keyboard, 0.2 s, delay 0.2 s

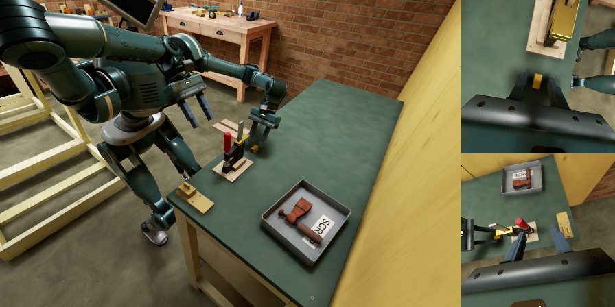R -68 342 539, 49 77 -40, -63 -1 -78, 50. L 122 513 669, -27 90 -34, -78 0 63, 40. Base. Camera 568, 3 66 75, 100 -4 0

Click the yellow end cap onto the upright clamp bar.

L> f13 w1
